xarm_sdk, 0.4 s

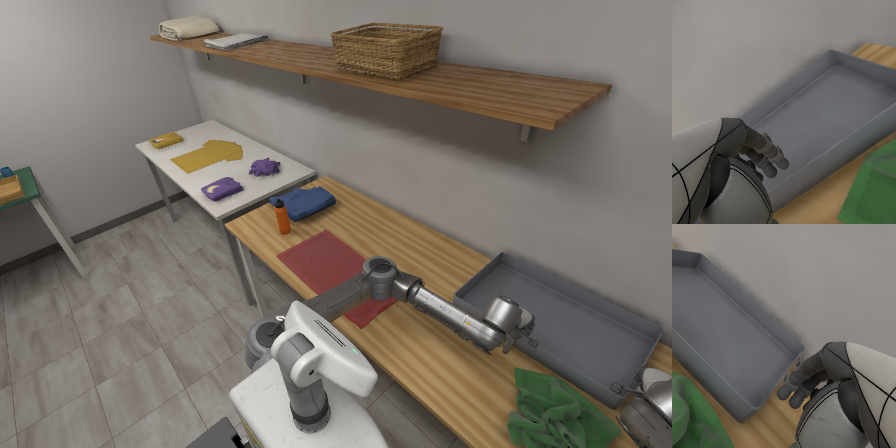R 692 -399 213, 9 2 -100, 98 17 9, 63, tips 12 11 134, 25 90 135, 7 90 135, -11 91 131. L 693 -114 173, 3 0 -100, -100 1 -3, 82, tips 11 -2 134, 25 -100 136, 7 -100 135, -12 -101 132. Base. Camera -92 -326 1131, 50 64 -58, 74 -66 -9
right.set_servo_cartesian([691.7, -399.2, 212.5, 175.0, 0.0, 99.9])
right.set_gripper_position(517)
right.move_thumb(12.1, 11.1, 133.8)
right.move_index(24.6, 90.3, 135.3)
right.move_middle(6.6, 90.5, 134.8)
right.move_ring(-11.3, 91.0, 131.3)
left.set_servo_cartesian([692.9, -113.9, 172.6, -178.2, -0.2, -90.8])
left.set_gripper_position(674)
left.move_thumb(10.6, -1.9, 134.2)
left.move_index(25.0, -100.3, 135.6)
left.move_middle(6.7, -100.3, 135.2)
left.move_ring(-11.8, -101.1, 131.5)
base.move(0.0, 0.0, 0.0)

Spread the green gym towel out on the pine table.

right.set_servo_cartesian([691.9, -400.0, 212.0, 175.0, -0.1, 99.9])
right.set_gripper_position(519)
right.move_thumb(12.4, 10.8, 133.8)
right.move_index(24.6, 89.6, 135.3)
right.move_middle(6.6, 89.9, 134.9)
right.move_ring(-11.2, 90.4, 131.3)
left.set_servo_cartesian([702.7, -144.8, 130.9, -177.8, -0.3, -97.0])
left.set_gripper_position(583)
left.move_thumb(11.4, -10.1, 134.4)
left.move_index(24.7, -93.7, 135.7)
left.move_middle(6.7, -94.9, 135.2)
left.move_ring(-11.7, -94.5, 131.5)
base.move(0.0, -0.1, 0.0)
